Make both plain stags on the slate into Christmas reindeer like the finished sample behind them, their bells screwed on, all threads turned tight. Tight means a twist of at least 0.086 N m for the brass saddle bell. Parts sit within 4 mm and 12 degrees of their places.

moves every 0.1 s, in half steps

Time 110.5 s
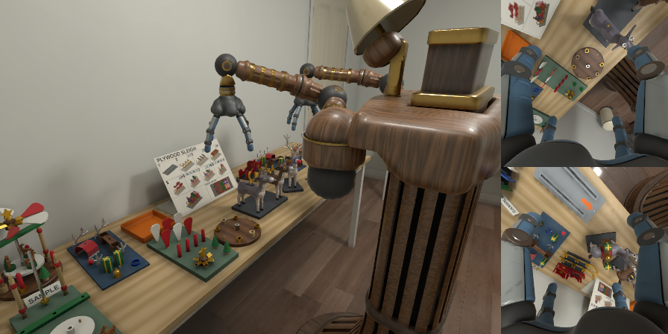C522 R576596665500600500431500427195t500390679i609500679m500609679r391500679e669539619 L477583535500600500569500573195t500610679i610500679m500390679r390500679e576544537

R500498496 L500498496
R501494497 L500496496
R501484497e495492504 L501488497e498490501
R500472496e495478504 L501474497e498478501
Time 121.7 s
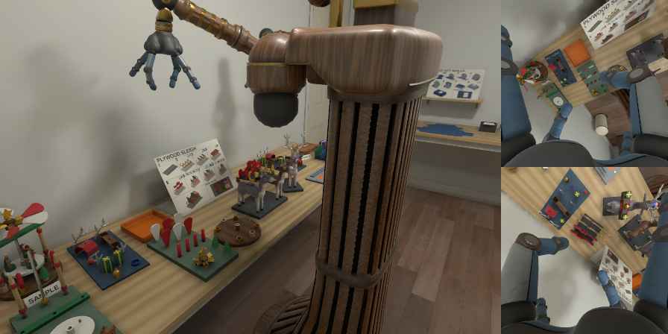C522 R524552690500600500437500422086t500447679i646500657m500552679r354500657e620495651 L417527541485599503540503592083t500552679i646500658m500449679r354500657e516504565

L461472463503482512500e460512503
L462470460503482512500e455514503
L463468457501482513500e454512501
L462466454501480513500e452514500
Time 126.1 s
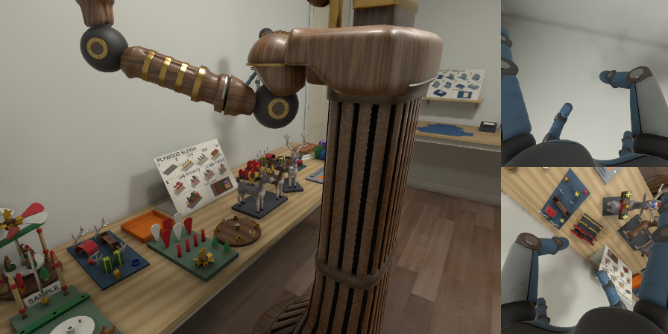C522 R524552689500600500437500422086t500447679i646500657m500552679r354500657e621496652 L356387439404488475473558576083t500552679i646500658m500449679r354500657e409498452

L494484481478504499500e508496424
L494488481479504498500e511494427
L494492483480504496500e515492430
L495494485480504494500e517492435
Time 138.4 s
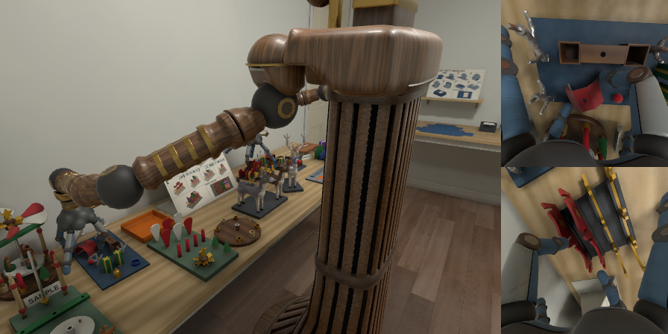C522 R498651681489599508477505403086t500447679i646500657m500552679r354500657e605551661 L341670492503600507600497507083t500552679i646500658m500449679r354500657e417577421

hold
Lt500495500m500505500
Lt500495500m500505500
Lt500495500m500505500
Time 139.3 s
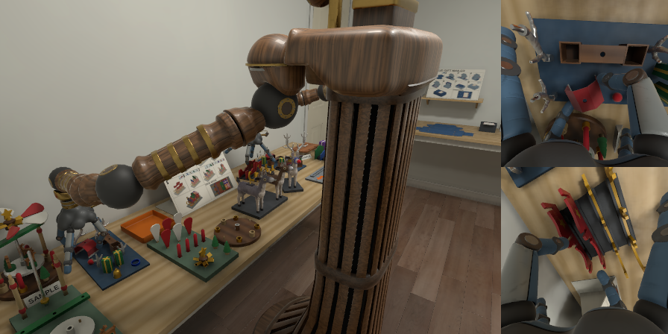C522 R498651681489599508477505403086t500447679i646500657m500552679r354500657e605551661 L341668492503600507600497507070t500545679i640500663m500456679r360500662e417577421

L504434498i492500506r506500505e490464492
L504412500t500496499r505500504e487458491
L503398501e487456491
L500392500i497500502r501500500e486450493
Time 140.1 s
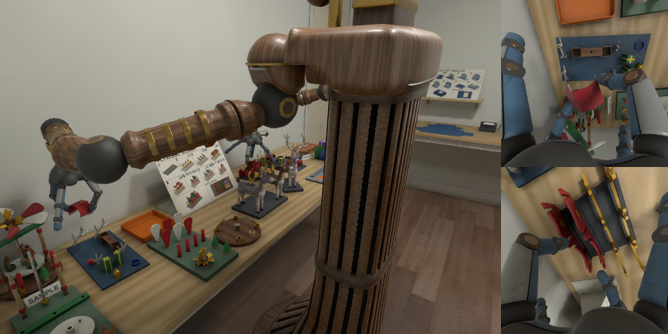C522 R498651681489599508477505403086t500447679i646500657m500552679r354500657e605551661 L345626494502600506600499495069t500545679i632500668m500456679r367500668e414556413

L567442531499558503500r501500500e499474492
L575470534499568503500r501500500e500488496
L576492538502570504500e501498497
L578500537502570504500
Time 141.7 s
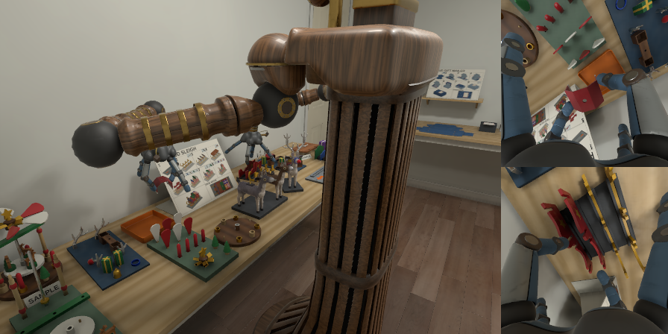C522 R498651681489599508477505403086t500447679i646500657m500552679r354500657e605551661 L412620528499600505440503420069t500545679i632500668m500456679r369500668e410549419

L577498535499568503500e483492549
L577500535500568504500e483492556
L577500535500570504500
L577498535500570504500
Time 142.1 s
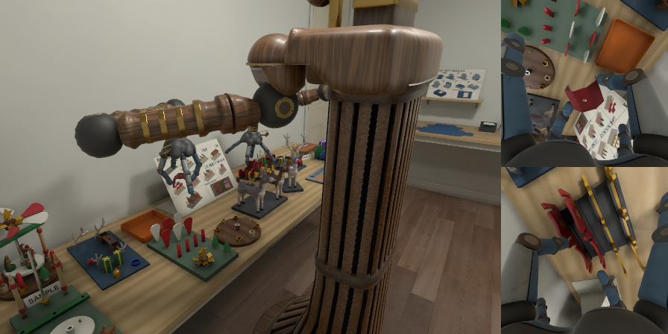C522 R498651681489599508477505403086t500447679i646500657m500552679r354500657e605551661 L429620536497600505408499462069t500545679i632500668m500456679r369500668e407547430

L577498535499570503500
L579500535497568503500e485490570
L577500535497568503500e487488574
L577498535499570503500e491488578
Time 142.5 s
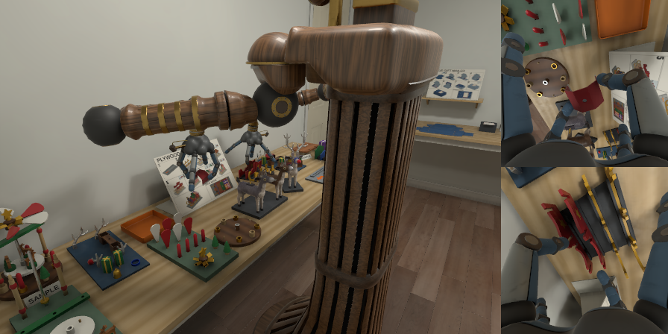C522 R498651681489599508477505403086t500447679i646500657m500552679r354500657e605550661 L444621544497600504400496508069t500545679i632500668m500456679r369500668e404544446

L577498535499570503500m501505499e494492579
L577498535497570503500e497492587
L576500534497568503500e503492591
L576500534497568503500e506488592
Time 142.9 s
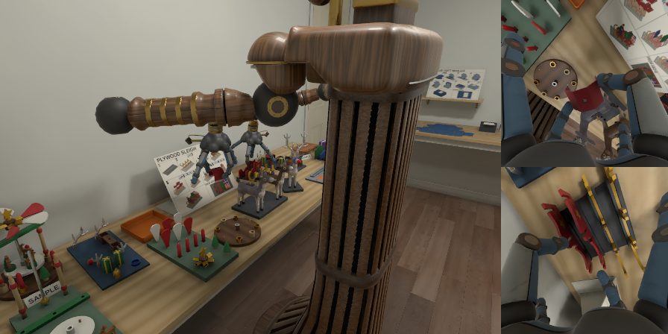C522 R498651681489599508477505403086t500447679i646500657m500552679r354500657e605550661 L463621553496600504423494564069t500545679i632500668m500455679r369500668e403542465

L577500535497570503500
L577500535497570503500
L576496534499568503500
L576498534499568503500
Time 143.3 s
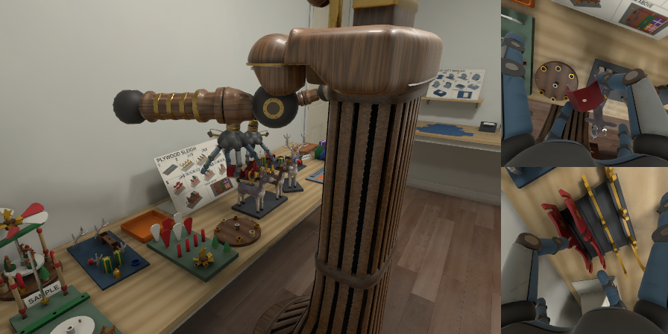C522 R498651681489599508477505403086t500447679i646500657m500552679r354500657e605551661 L478621561495600504462495592069t500545679i632500668m500455679r369500668e407539487

L576506534497570503500e531492593
L576520534497570503500e537500593
L565542528498560501500e535520574
L546568519498542501500e528536553
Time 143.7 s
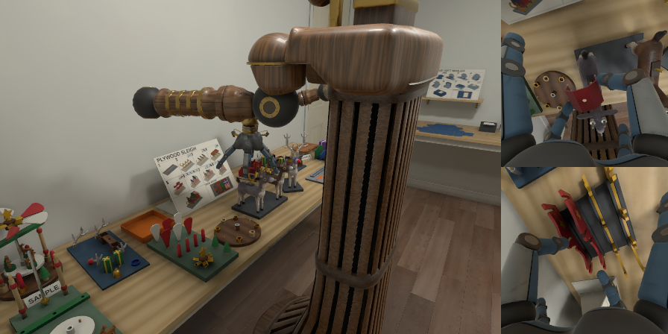C522 R499651681489599508477505403086t500447679i646500657m500552679r354500657e605550661 L495628569494600504516498599069t500545679i632500668m500455679r369500668e414540507

L526576508500524500500e518540529
L510562502502510499500e509538509
L503540497
L500518496
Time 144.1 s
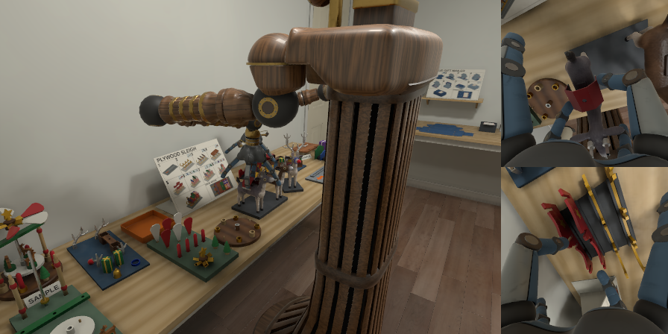C522 R498651681489599508477505403086t500447679i646500657m500552679r354500657e605551661 L498640570494600504524498597069t500545679i632500668m500455679r369500668e417547511

hold
hold
hold
hold
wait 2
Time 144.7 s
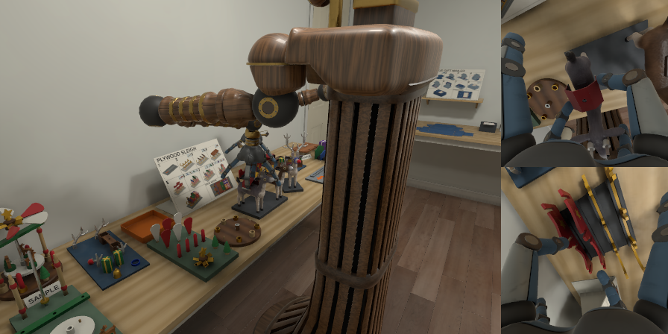C522 R498651681489599508477505403086t500447679i646500657m500552679r354500657e605551661 L497640570494600504524497597069t500545679i632500668m500455679r369500668e417547511

L501500497
L498500496
L498500496
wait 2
L499500498503500501500
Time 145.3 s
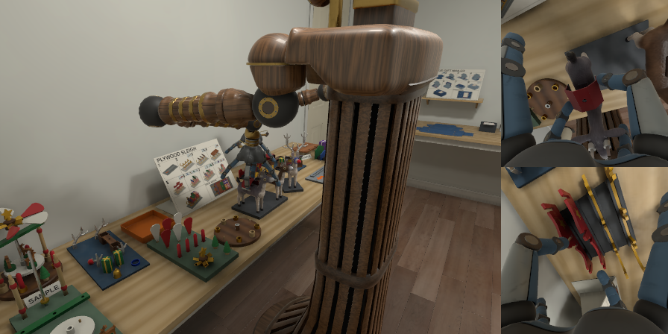C522 R498651681489599508477505403086t500447679i646500657m500552679r354500657e605551661 L497640570494600504524497597069t500545679i632500668m500455679r369500668e417548511

L500500500505500502500
L501502497504500500500
L501504497
L499506498
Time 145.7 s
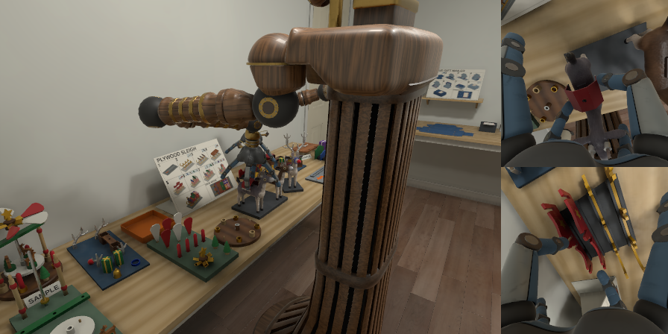C522 R498651681489599508477505403086t500447679i646500657m500552679r354500657e605551661 L497641570494600507524495597069t500545679i632500668m500455679r369500668e417548510

L499508498
L500508496
L500508496
L501506497
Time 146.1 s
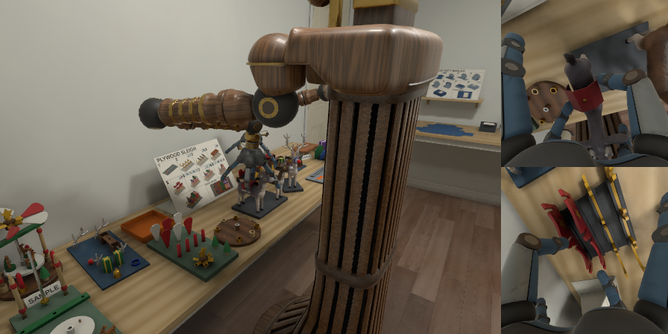C522 R498651681489599508477505403086t500447679i646500657m500552679r354500657e605551661 L497643570494600507524495597069t500545679i632500668m500455679r369500668e417549510

L501506497
L501508497
L499508498
L499508498
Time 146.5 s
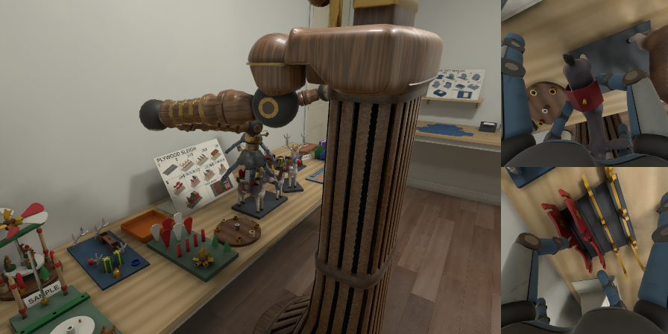C522 R498651681489599508477505403086t500447679i646500657m500552679r354500657e605551661 L497645570494600507524495597069t500545679i632500668m500455679r369500668e417551510

L501508497
L501506497
hold
L500500496
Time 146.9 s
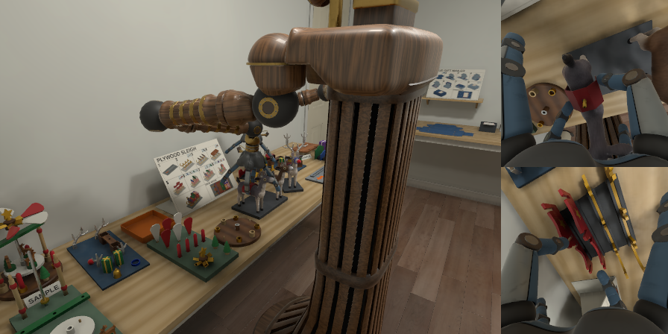C522 R498651681489599508477505403086t500447679i646500657m500552679r354500657e605551661 L497646571494600507524495597069t500545679i632500668m500455679r369500668e417551510

hold
Lm499505499
hold
hold
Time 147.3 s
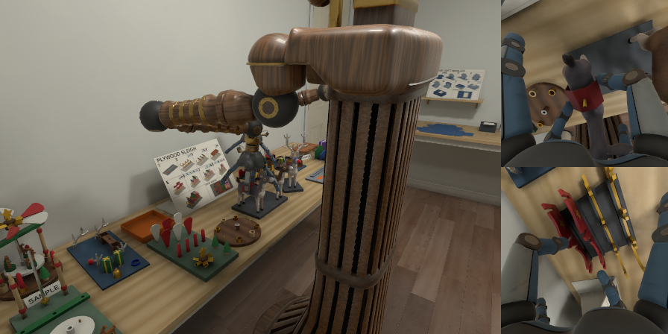C522 R498651681489599508477505403086t500447679i646500657m500552679r354500657e605551661 L497646570494600507524495597069t500545679i632500668m500455679r369500668e417552510

Lt500498499m500502499
Lt500501500m501500500
Lm501499500
Lt500502500m500498500
Lt500502500m500497500
Lt500503500m500497500
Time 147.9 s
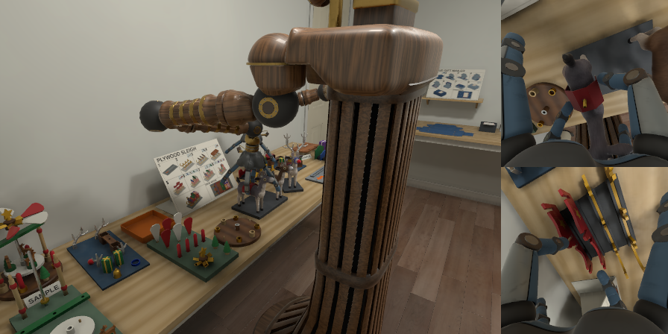C522 R498651681489599508477505403086t500447679i646500657m500552679r354500657e605551661 L497646570494600507523495597074t500547679i632500668m500453679r369500668e417552510

Lt500505500i506500496m500495500r495500497
Li510500493r493500495
Lt500502500i511500492r491500494
Li508500493r490500492
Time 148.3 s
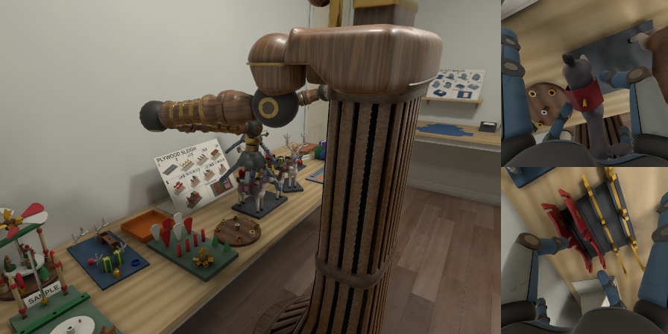C522 R498651681489599508477505403086t500447679i646500657m500552679r354500657e605551661 L497646570494600507523495597083t500552679i641500662m500449679r362500664e417552510

Lr491500493
Li503500497
L501486497i505500496r498500498
L501466497i505500496
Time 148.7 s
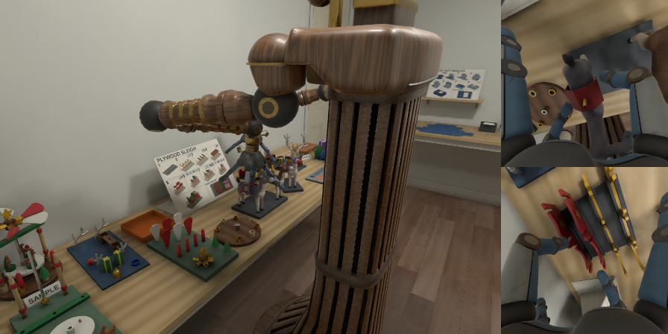C522 R498651681489599508477505403086t500447679i646500657m500552679r354500657e605551661 L497645570494600507524495597083t500551679i642500661m500448679r354500657e417551510

L501454497i504500496
L499450498
L501462497i502500498
L501482497i504500496
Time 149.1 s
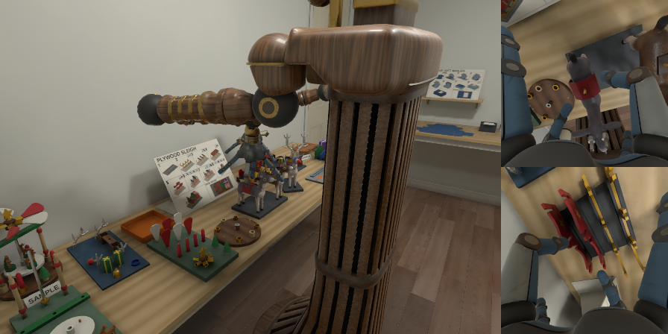C522 R498651681489599508477505403086t500447679i646500657m500552679r354500657e605551661 L497636570494600507524495597083t500551679i643500661m500448679r354500658e416546510

hold
hold
hold
L498476496t500497500i503500497m500503500
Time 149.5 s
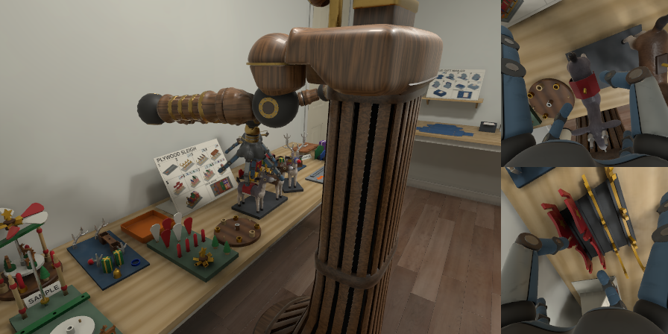C522 R498651681489599508477505403086t500447679i646500657m500552679r354500657e605551661 L497636570494600507524495597083t500551679i643500660m500448679r354500658e416545510

L495450494500498500500t500491500m500509500
L483430486502490499500t500487500i503500497m500513500
L465426476502480499500t500487500m500513500e476452456
L441442461502470499500t500489500m500513500
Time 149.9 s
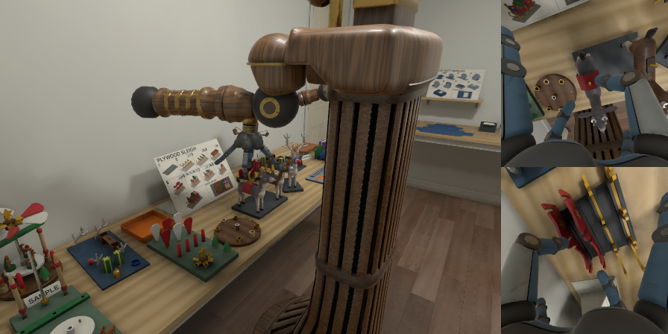C522 R498651681489599508477505403086t500447679i646500657m500552679r354500657e605551661 L494624569494600508518494598063t500541679i642500661m500458679r354500658e413537504

L422464449501460497500t500496499i503500497m500506498r501500501
L412484445503454497500t500498500i504500497m500502500r499500500
L411494443503454497500t500498499m500502499
L411500443501454497500t500495498i502500498m500507498r502500502e475500386
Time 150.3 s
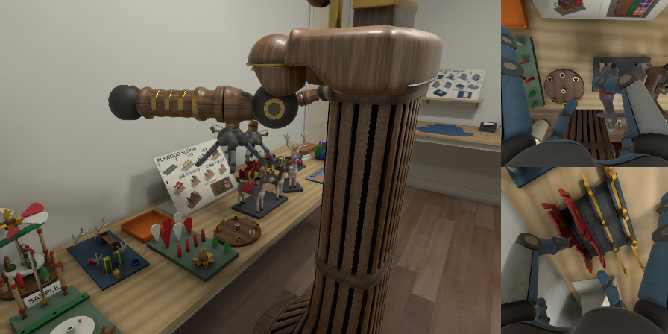C522 R498651681489599508477505403086t500447679i646500657m500552679r354500657e605551661 L474617557494600508483491598048t500534679i644500659m500466679r354500657e405536479

L411500443501452497500t500499500i502500498m500501500r501500500e484496387
L411500443502452499500t500498500i499500501m500503499r502500502
L411500443502454499500t500501501i501500499m500498501r499500499
L411498443504454498500t500499499i499500500m500503499r500500501
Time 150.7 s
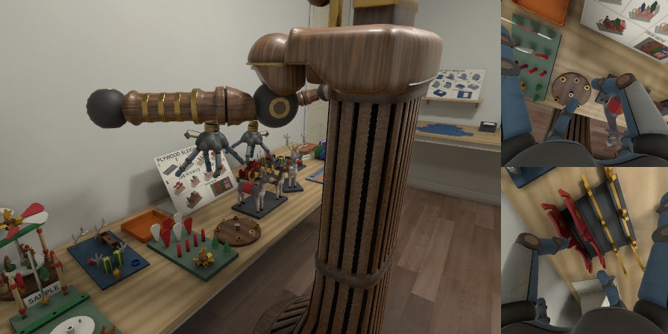C522 R498651681489599508477505403086t500447679i646500657m500552679r354500657e605551661 L455617545493600507449491585042t500531678i645500658m500469678r354500658e403536453

L411498443504454498500t500501501i501500499m500499501r500500499
L411500443501454497500e514498404
L412500445501454497500t500501501r498500498
L412498445504454498500
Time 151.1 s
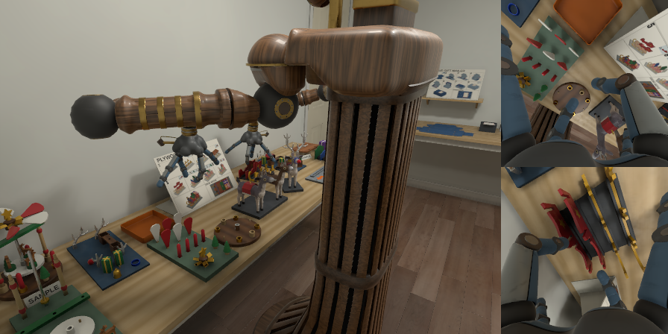C522 R498651681489599508477505403086t500447679i646500657m500552679r354500657e605551661 L437617534494600507425491565043t500532679i646500657m500469678r355500658e406536429

L409498444504454498500
L411498443502454499500
L412498445502454499500e523498444
L412498445502454499500e523496448
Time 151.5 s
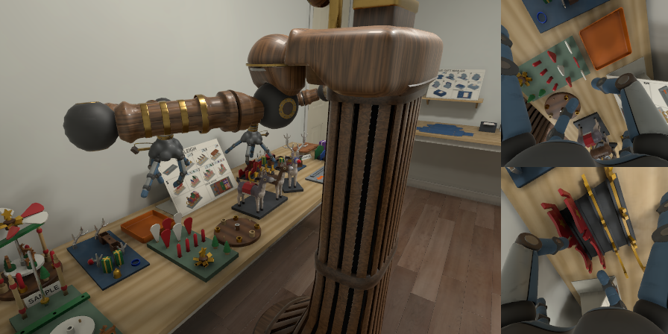C522 R498651681489599508477505403086t500447679i646500657m500552679r354500657e605551661 L414617520493600507405492530043t500532679i646500657m500469679r354500657e412537412

L412498445501454497500e522504455
L412500445503454497500e520508462
L412500445504452498500e519508465
L412498445502452499500e517508468
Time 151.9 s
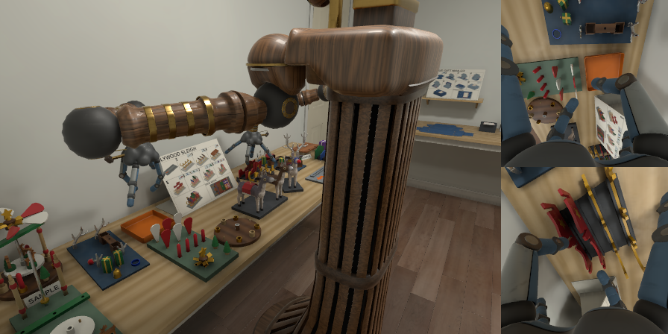C522 R498651681489599508477505403086t500447679i646500657m500552679r354500657e605551661 L394617508494600507400494494044t500532679i646500657m500469679r354500657e418539401

L412500445502454499500e513504479
L415512446502456499500
L419526451502458499500
L436556461502466499500
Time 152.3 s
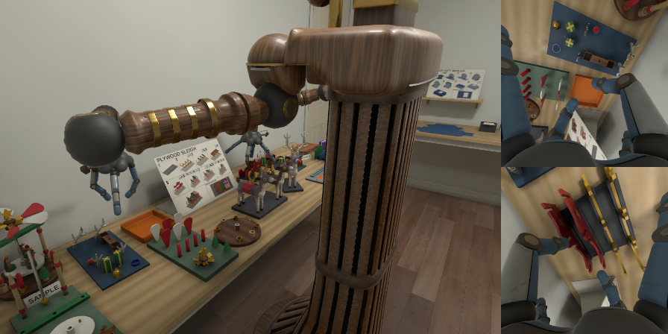C522 R498651681489599508477505403086t500447679i646500657m500552679r354500657e605551661 L377619498494600506407497464044t500532679i646500657m500469679r354500657e421542396

L456578471501476502500e501544506
L478596486501488502500e501550508
L494600496501496502500e501558513
L503600501e500554515
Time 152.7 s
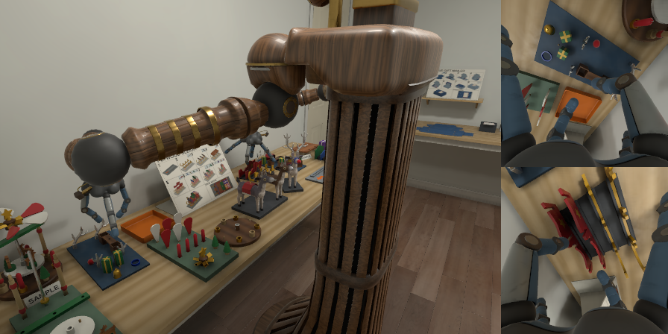C522 R498651681489599508477505403086t500447679i646500657m500552679r354500657e605551661 L368637493494600506414498449044t500532679i646500657m500469679r354500657e422553397

L505592502
L505572502
L504552500
L504528500
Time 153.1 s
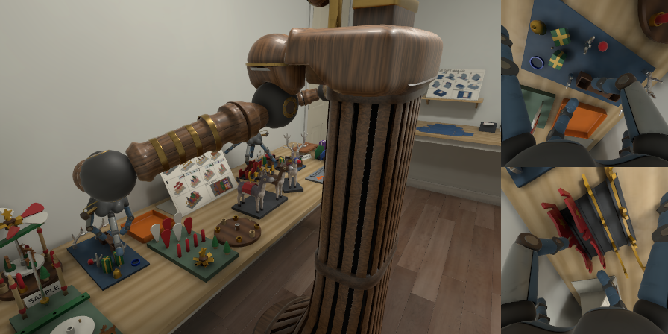C522 R498651681489599508477505403086t500447679i646500657m500552679r354500657e605551661 L368657493494600506414498449044t500532679i646500657m500469679r354500657e422562399

L503508501
hold
hold
L502498499
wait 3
L504498500
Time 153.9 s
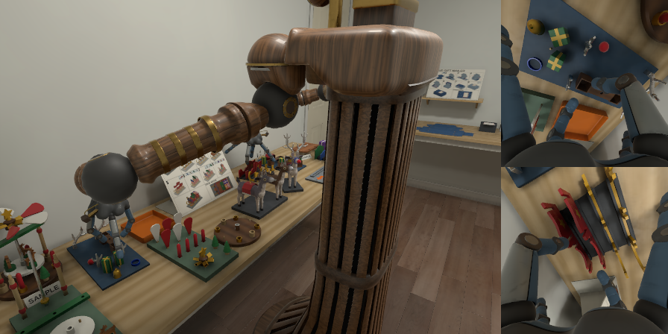C522 R498651681489599508477505403086t500447679i646500657m500552679r354500657e605551661 L368658493493600506414497449044t500532679i646500657m500469679r354500657e423563399

hold
hold
hold
L503522501
L503544501
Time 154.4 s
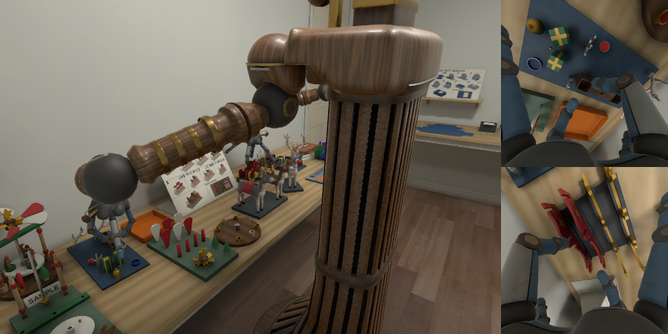C522 R498651681489599508477505403086t500447679i646500657m500552679r354500657e605551661 L369660493493600506414497449044t500532679i646500657m500469679r354500657e423564400

L503544501
L502534499
L504518498498500501500
L501504497
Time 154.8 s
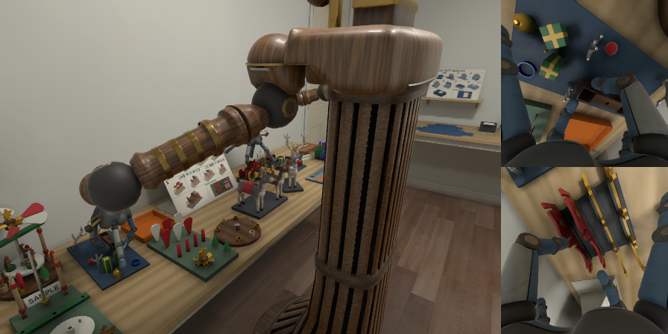C522 R498651681489599508477505403086t500447679i646500657m500552679r354500657e605551661 L369668493494600506414497450044t500532679i646500657m500469679r354500657e423568402

L502500499500500500500
hold
L502498499
hold
Lt500497500m500502500
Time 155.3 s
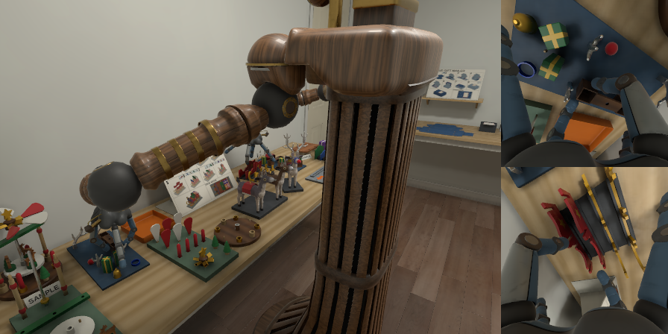C522 R498651681489599508477505403086t500447679i646500657m500552679r354500657e605551661 L369668493494600506414497450044t500532679i646500657m500469679r354500657e423568402

Lt500495500m500504500
Lt500495500m500505500
Lt500495500m500505500
Lt500495500m500505500
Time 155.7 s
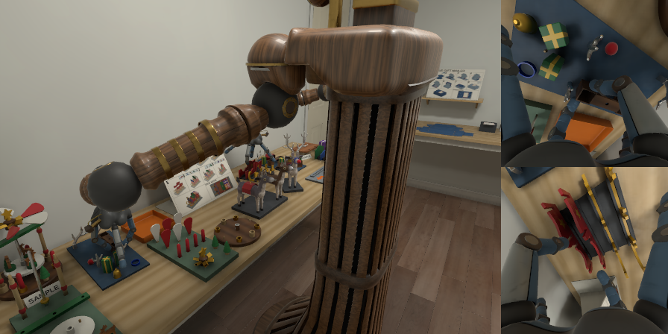C522 R498651681489599508477505403086t500447679i646500657m500552679r354500657e605551661 L369668493494600506414497450034t500526679i646500657m500473679r354500657e423568402

Lt500495500m500505500
Lt500497498m500504498
Lt500492495i495500505m500512493r505500505
Lt500487492i493500506m500519489r508500506
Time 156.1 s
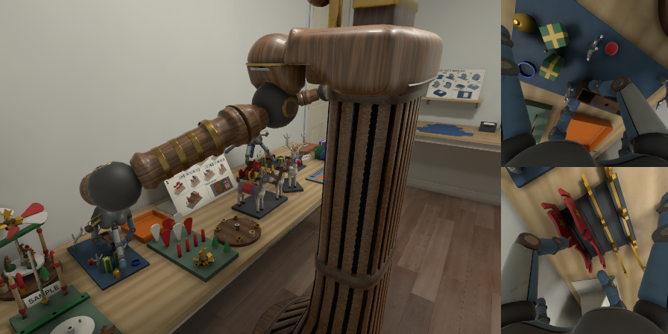C522 R498651681489599508477505403086t500447679i646500657m500552679r354500657e605551661 L369668493494600506414497449029t500524678i644500659m500475678r356500659e423568402

Lt500486493i492500506m500520489r508500506
L502494499i492500506r508500506
L502472499i492500506m499519490r508500506e492480501
L502446499i492500505r508500505
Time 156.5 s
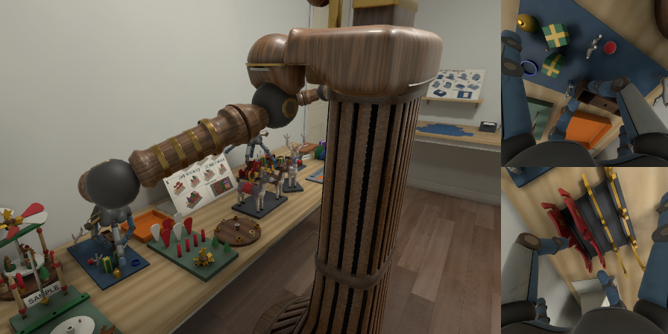C522 R498651681489599508477505403086t500447679i646500657m500552679r354500657e605551661 L369664493493600506414497449028t500523678i634500667m501476678r366500667e423567401

L501420497i492500505m498519490r508500505
L502404499i492500505r508500505
L502394499i492500505r508500505e490444493
L507392501500502500500i491500505r509500505e489438496
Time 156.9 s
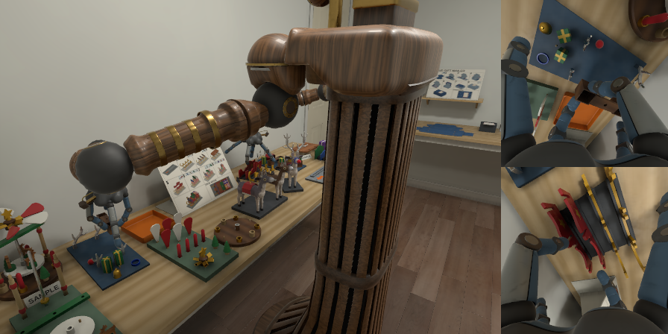C522 R498651681489599508477505403086t500447679i646500657m500552679r354500657e605551661 L369643493493600506414497450028t500523678i624500673m501476678r376500673e422556398

L522396510499508498500i493500504r508500504e489444500
L540408521499514498500e492454501
L565434537500522500500i496500502m498519490r504500502e491468509
L584460546500530500500e489478514
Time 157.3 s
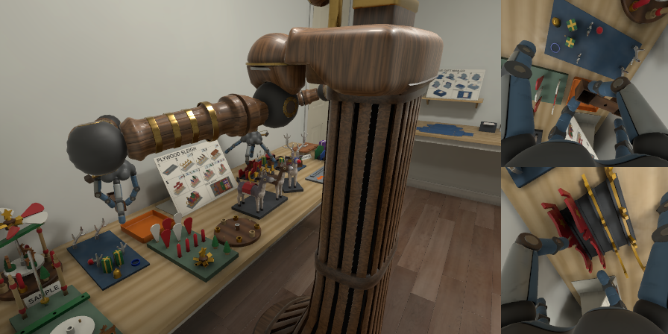C522 R498651681489599508477505403086t500447679i646500657m500552679r354500657e605551661 L380626499494600506408496462028t500523678i618500676m501476678r383500677e421545397

L595482550499534498500e486494522
L598494552501534497500e484500527
L598500552501534497500
L595500551499534498500
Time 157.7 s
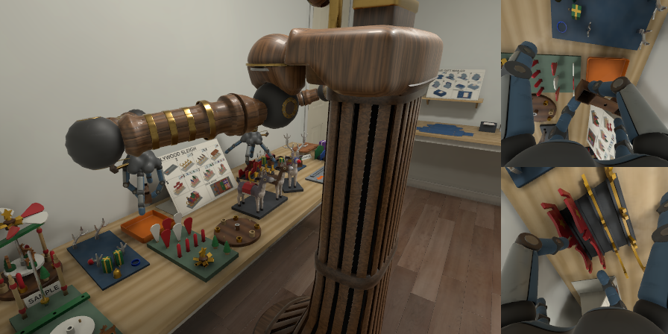C522 R498651681489599508477505403086t500447679i646500657m500552679r354500657e605551661 L401624511496600507401497487027t500523678i617500677m500476678r384500677e418544401

L596500553502534499500
L598500552502534499500e475504553
L597498551499534498500
L595498551499534498500
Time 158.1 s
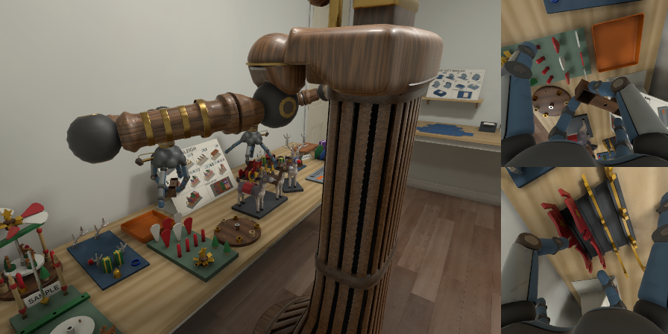C522 R498651681489599508477505403086t500447679i646500657m500552679r354500657e605551661 L422624523498600508401497513027t500523678i617500677m500476678r384500677e412544412

L597500551501534497500
L597500551502534499500
L595500551502534499500e475504586
L595498551501532497500
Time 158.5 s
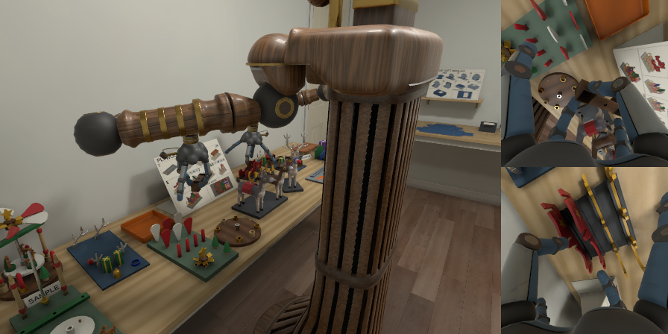C522 R498651681489599508477505403086t500447679i646500657m500552679r354500657e605551661 L441625533500600508407497535027t500523678i617500677m500476678r384500677e407546429

L597498551499532498500
L597498551500534500500
L595498551502534499500
L595498550502534499500
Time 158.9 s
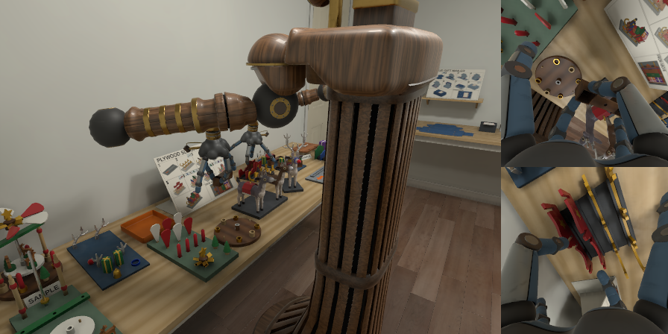C522 R498651681489599508477505403086t500447679i646500657m500552679r354500657e605551661 L465625547502600508421497561027t500523678i617500677m500476678r384500677e403548453

L596500549502534499500e503502615
L595502550502534499500e510502616
L586514545501530497500
L574530537501524497500
